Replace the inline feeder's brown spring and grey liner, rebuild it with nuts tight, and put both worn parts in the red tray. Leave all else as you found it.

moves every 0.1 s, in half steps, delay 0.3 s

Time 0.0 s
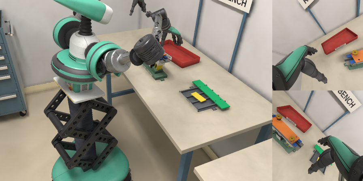C536 R550652573499600500580501561096t515488623i521606624m504606625r487607622l472604602e516609473 L507639672500600500421500439096t515512623i521394624m504394625r487393622l472396602e416634674

hold
B502504494
B508512480
B515523461
B521532446
B524537440
B524536442
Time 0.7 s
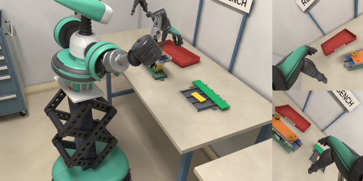C536 R550652570499600501582500558096t515488623i521606624m504606625r487607622l472604602e514609473 L511639671500600500419500442096t515512623i521394624m504394625r487393622l472396602e419634676

B519529451
B512518467
hold
hold
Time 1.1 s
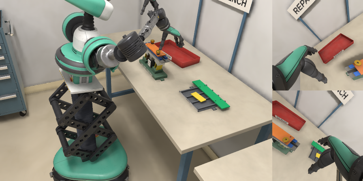C536 R551652570499600500590501543096t515488623i521606624m504606625r487607622l472604602e500610477 L529640676500600499410499456096t515512623i521394624m504394625r487393622l472396602e438634693

R497498492
L497498499
hold
hold
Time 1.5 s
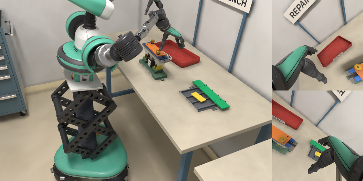C536 R552652567499600500592501540096t515488623i521606624m504606625r487607622l472604602e495609479 L533639674500600500409500459096t515512623i521394624m504394625r487393622l472396602e446634697

hold
hold
hold
hold
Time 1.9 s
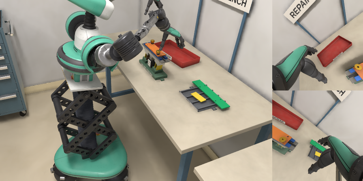C536 R552652568499600500592501540096t515488623i521606624m504606625r487607622l472604602e495609479 L533640675500600500409500459096t515512623i521394624m504394625r487393622l472396602e446634697

Li501500500r500513502l500503502
Li502500500m501500500r500546492l502524507
Li502500500m502500500r502561468l506556494
Lr503549450l507561465
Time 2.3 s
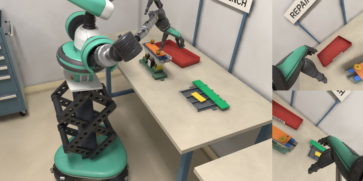C536 R551652567499600500592501540096t515488623i521606624m504606625r487607622l472604602e495609479 L533639674500600500409500459096t515512623i521394624m504394625r487393622l472396602e446634697

Lr502521455l504538454
Lr501504476l501509465
Ll500500488
Lr500499497l501500497
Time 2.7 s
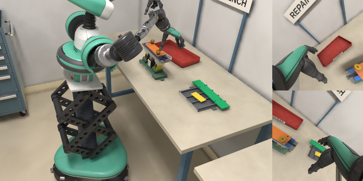C536 R551652567499600500592501540096t515488623i521606624m504606625r487607622l472604602e495609479 L533639674500600500409500459096t515512623i523394624m506394625r490459582l478460584e446634697

Lr500500498l501500498
R504498492500502500500 Ll500499497
R509494484501504497500 Ll500499498
R516492473501506497500e487506488
R520492463501508497500e482506485
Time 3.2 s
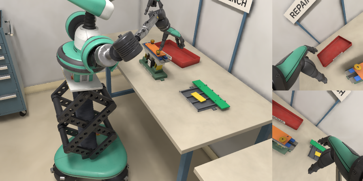C536 R552652567499600500592501540096t515488623i521606624m504606625r487607622l472604602e495609479 L533639674500600500409500459096t515512623i523394624m506394625r490460566l479462561e446634697

R523490453503510497500e480512480
R527488445503510497500e478518476
R530488438503512497500e478522474
R530492431503512497500e477528472
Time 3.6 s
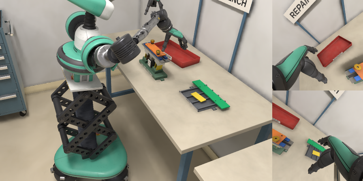C536 R555651561501600501594499535096t515488623i521606624m504606625r487607622l472604602e493611476 L533640674500600500409500459096t515512623i523394624m506394625r490460566l478461560e446634697

R529496429505512496500e476532470
R529502428506512498500e479538472
R527506428506512500500e482540475
R526514433504510500500
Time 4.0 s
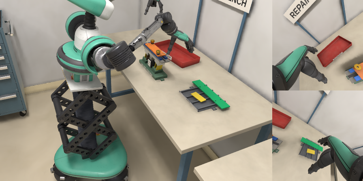C536 R561649548503600504596496528096t515488623i521606624m504606625r487607622l472604602e488616471 L533639674500600500409500459096t515512623i523394624m506394625r490460566l478461560e446634697

R525518440504506500500e491546480
R523524447505504502500e498552482
R521528458505502502500e503552486
R521532469503500503500e509550490
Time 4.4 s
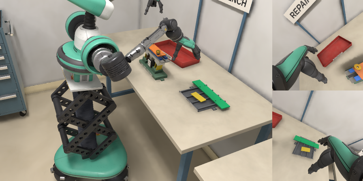C536 R567651534504600509598494520096t515488623i521606624m504606625r487607622l472604602e485625465 L533639674500600500409500459096t515512623i523394624m506394625r490460566l478461560e446634697

R518536480501496504500e516548496
R520534491501492504500e522546501
R520534501499490503500e525540504
R519530510496490501500e528530507
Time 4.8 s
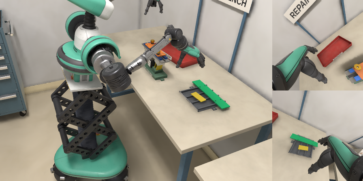C536 R572657527502599513598495520096t515488623i521606624m504606625r487607622l472604602e485635462 L533639674500600500409500459096t515512623i523394624m506394625r490460566l478461560e446634697

R516526513494490502500e531526508
R516522515494488500500e529520509
R515518518493488498500e527514509
R516516520493490498500
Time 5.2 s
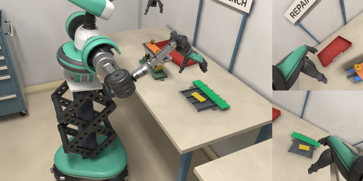C536 R576664527499599512596497526096t515488623i521606624m504606625r487607622l472604602e490643463 L533639674500600500409500459096t515512623i523394624m506394625r490460566l478461560e446634697

R511512519493490498500
R510510516491492499500
R509506512491492499500
R509504512493494498500e516500509
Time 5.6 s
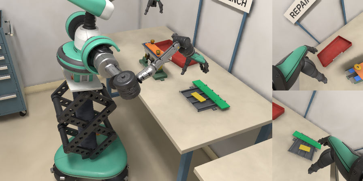C536 R579668531499600507594498534096t515488623i521606624m504606625r487607622l472604602e495647465 L533639674500600500409500459096t515512623i523394624m506394625r490460566l478461560e446634697

R505502509496494500500e511498507
R502500506497496499500e508498504
R501502502e505502502
Re503498501
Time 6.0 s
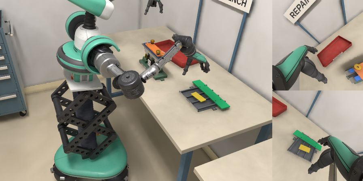C536 R581669533500600501592500539096t515488623i521606624m504606625r487607622l472604602e499648467 L533639674500600500409500459096t515512623i523394624m506394625r490460566l478461560e446634697

hold
hold
hold
hold
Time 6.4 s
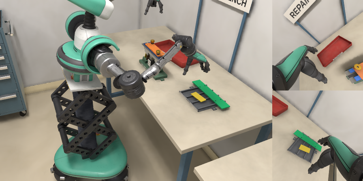C536 R581669534500600500591500541096t515488623i521606624m504606625r487607622l472604602e500648468 L533640674500600500409500459096t515512623i523394624m506394625r490460566l478461560e445634697

L499500496500506500500t500499500i501503501m500501500
L499502492500514500500t500494501i501510501m500507500
L500504487500526500500t500488501i500515501m500512500
L498506484500534500500t500486501i500512500m500512500
L499506481500540500500t500488500i500511500m500512500
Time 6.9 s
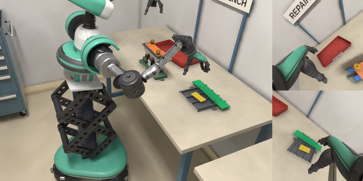C536 R581669534500600500591500540096t515488623i521606624m504606625r487607622l472604602e500648468 L533640674500600500408500462096t515512623i524396625m506394625r490460566l478461560e445634697

L499508479500540500500t500489500i500511500m500512500
L499508479500540500500t500487500i500511500m500512500
L498508477500540500500t500487500i500511500m500512500
L499508479498542501500t500489500i500505500m500512500
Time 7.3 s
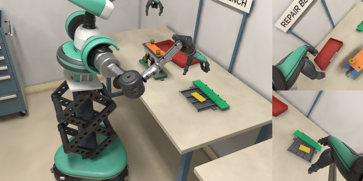C536 R581669534500600500591500540096t515488623i521606624m504606625r487607622l472604602e500648468 L533641670500600500401500486069t515496624i524413626m506410625r490460566l478461560e445636698

L499508479498542501500t500492500i500505500m500505500
L499508479499540498500t500498500i500504500m500505500e503510501
L498510477499540498500t500501500i500501500m500501500e504504499
L499510479500540500500t500492499i499505499m500506499r500500499l500500499
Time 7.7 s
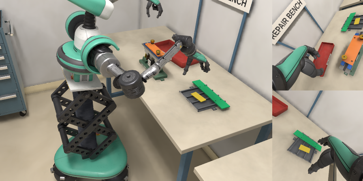C536 R581669534500600500591500540096t515488623i521606624m504606625r487607622l472604602e500648468 L533643666499600500401499515041t515481624i524425626m506425625r490460566l478461560e445639698

L499506479500540500500t500498500i500501500m501501500r500499500l501500500
L499514479500540500500t500493499i500505499m500504499l501500499
L501510478500540500500t500503500i501499500m500498500r500500501l501500500
L499512479498540501500
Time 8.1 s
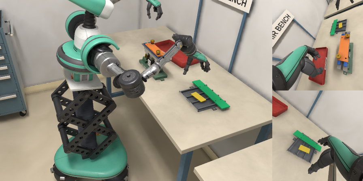C536 R581669534500600500591500540096t515488623i521606624m504606625r487607622l472604602e500647468 L533644661500600500410500543032t515477624i523429625m506429625r490460565l478461559e446641698

L499512479500540500500
L499512479500540500500
L499512479500542500500
L499514479500542500500
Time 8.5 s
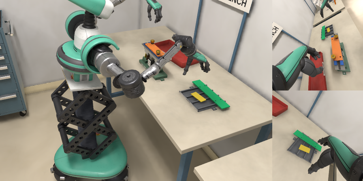C536 R581669534500600500591500540096t515488623i521606624m504606625r487607622l472604602e500647468 L533647657500600500426500567034t515478624i524429625m506428625r490460566l479461559e450643697

L499516479500540500500
L499516479500540500500
L499518479500540500500
L499520479501540502500e526500484
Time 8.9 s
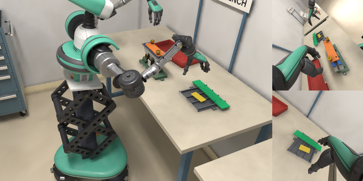C536 R581669534500600500591500540096t515488623i521606624m504606625r487607622l472604602e500647468 L533650652500600500448500586035t515478624i524429625m506428625r490460566l479461559e455645694

L498522477501540502500
L499524479500540500500
L501524478500540500500
L499534479500540500500
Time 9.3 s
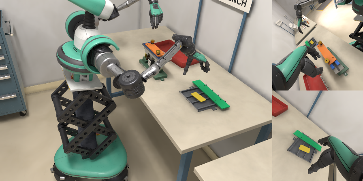C536 R581669534500600500591500540096t515488623i521606624m504606625r487607622l472604602e500647468 L532654648500600500475500597035t515478624i524429625m506428625r490460566l479461559e460647690

L499540479500538500500
L499546485500528500500
L499546492500516500500
L499536498
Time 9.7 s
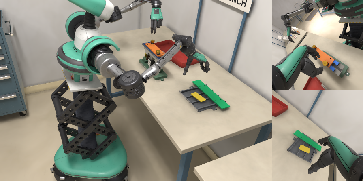C536 R581669534500600500591500540096t515488623i521606624m504606625r487607622l472604602e500648468 L532660644500600500504500600035t515478624i524429625m506428625r490460566l479461559e466649686

L500520500
L500508500
hold
hold
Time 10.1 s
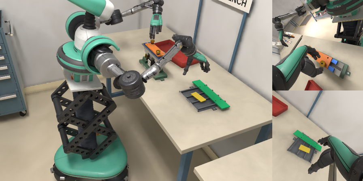C536 R581669534500600500591500540096t515488623i521606624m504606625r487607622l472604602e500648468 L532669642500600500514500599035t515478624i524429625m506428625r490460566l479461559e467653685

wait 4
L498498501
hold
hold
hold
L501512497t500498500i499500500
L502524495500498500500t501490498i499504499m500504499r500500498l500500499
L500532496t500497500i500501500m500501500r500500499l499500500
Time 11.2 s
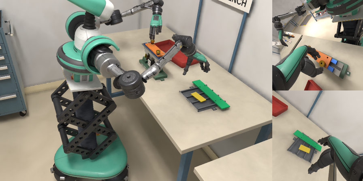C536 R581669534500600500591500540096t515488623i521606624m504606625r487607622l472604602e500648468 L532669642500600500514500599035t515478624i524429625m506428625r490460566l479461559e467654685

L499528498t501490498i500505499m500505499r500500498l500499499
L500520500t499505501i500498501m500499501r500500501l500500501
L500512500e496500501
Lt499506501e496496501
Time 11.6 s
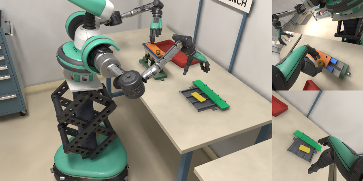C536 R581669534500600500591500540096t515488623i521606624m504606625r487607622l472604602e500648468 L532674641500600500513500599027t516473623i524431625m506430624r490460565l478461559e466656685

Lt500503501
Lt500501500
hold
Lt500496500i500503500m500503500
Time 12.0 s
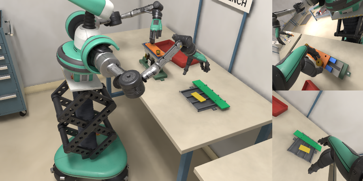C536 R581669534500600500591500540096t515488623i521606624m504606625r487607622l472604602e500647468 L532676641500600500513500599033t515477624i523429626m506429625r490460566l479461560e465657686

Lt500495500i500505500m500505500
Li500506500m500505500
Lt500496500i500506500m500505500
Lt500501500i500506500m500505500
Lt500501500i500501500m500505500
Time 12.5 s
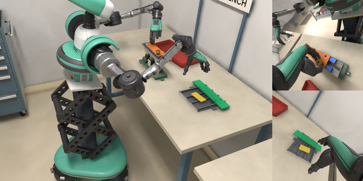C536 R581669534500600500591500540096t515488623i521606624m504606625r487607622l472604602e500647468 L532676641500600500513500599026t515474624i523433626m506433625r490460566l479461560e465657686

Lt500494499i500504499m500502499
Lt502479494i499510496m500507496r500500498l500499498
Lt503472491i498513496m500510495r500500497l501500497
Lt503475491l501499497
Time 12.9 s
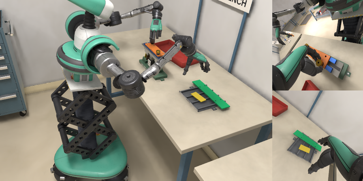C536 R581669534500600500591500540096t515488623i521606624m504606625r487607622l472604602e500647468 L532676641500600500513500599022t515474624i524437626m506437626r490460566l479461560e465657686

Li498513496m499511496r500500497l501499497
Lm499511495r500500497
Lt502476492r500500497l500500498
Lr500500497l500500498
hold
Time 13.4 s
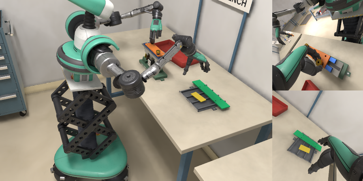C536 R581669534500600500591500540096t515488623i521606624m504606625r487607622l472604602e500647468 L533676642500600500513500599019t515471624i524437626m506437625r490460563l479460556e465657686

Lr500499497l500499498
L500500500500492500500
L500500500500484500500
L500500500500478500500r499499499l500499498
L500500500500474500500
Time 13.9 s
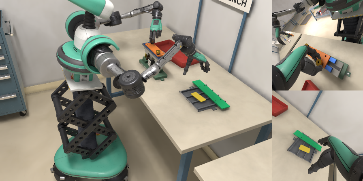C536 R581669534500600500591500540096t515488623i521606624m504606625r487607622l472604602e500647468 L532676642500600500513500599019t515471624i525437626m506438625r490460559l479460553e465657686

L500500500500468500500
L500500500500466500500t504476492r500499499
L500500500500460500500
L500500500500454500500
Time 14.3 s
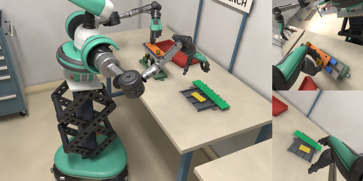C536 R581669534500600500591500540096t515488623i521606624m504606625r487607622l472604602e500647468 L532676642500600500499500600019t514471624i525438626m506438625r490459557l478458551e463657688

L500500500500442500500
L503500501500430500500e455490529
L501500502500414500500t505475491i497513495r500499500
L501500502500400500500
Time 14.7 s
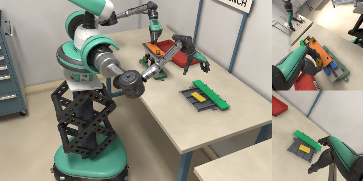C536 R581669534500600500591500540096t515488623i521606624m504606625r487607622l472604602e500647468 L533676642500600500471500596019t514471624i525438626m506438625r490458556l478458551e457659692

L501500502500394500500t505474491i497514495
L501500502500392500500t505471489i497516494m500513495
L501500502500390500500t505468487i497518493m500514494
L501500502500390500500t505466485m500515493
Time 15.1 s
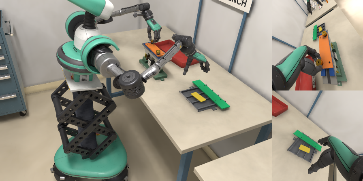C536 R581669534500600500591500540096t515488623i521606624m504606625r487607622l472604602e500648468 L533676642499600500423499563019t515471624i524438625m506438625r490457556l478458551e448656698

L501500502500392500500
L501500502500392500500e565478463
L501500502500392500500e567454456
L501500502500390500500e562422449
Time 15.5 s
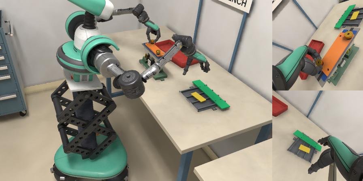C536 R581669534500600500591500540096t515488623i521606624m504606625r487607622l472604602e500648468 L533676642499600500400499492018t515471624i525438625m507438625r490457556l478458551e450652697

L501500502501390502500i495519492e555402441
L501500502501390502500e551400430
Re500500500 L499500503501392502500e543410425
L499500503501396502500e534420424
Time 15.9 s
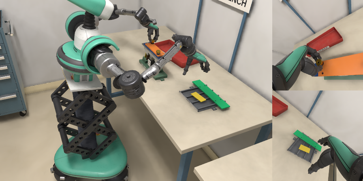C536 R581669534500600500591500540096t515488623i521606624m504606625r487607622l472604602e500648468 L532676642500600499433499425018t515471624i526438625m507438625r490457556l478458551e462643689

L499500503501414502500e525438433
L499500503500438500500e515462454
L499500503498466501500t506466485i497518493
hold
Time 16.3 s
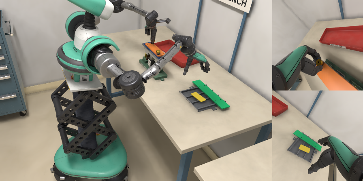C536 R581669533500600500591500540096t515488623i521606624m504606625r487607622l472604602e500648468 L532676642500600500503500400018t515472624i524438625m507438625r490457556l478458551e471625674

hold
L500500500499508503500t505473490i496513495m498511495e495484493
L500500496499520503500t501490498i498504499m499504499e488466490
L500500496499554503500t500501500i500499500m500499500e464440496
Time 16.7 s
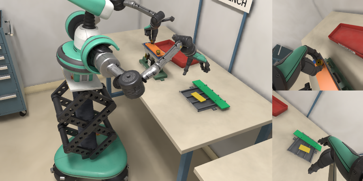C536 R581669533500600500591500540096t515488623i521606624m504606625r487607622l472604602e500647468 L532676642501600500531500405018t515472624i525439625m507438625r490457556l478458551e473620668

L499500498499586503500m501499500e446438516
L500502500499604503500t499502500i501499500m501498500
L500500500498608501500t499502500i500498500m501498500
L500500500500610500500t499505500i500495500m501494500r500501501l500501501
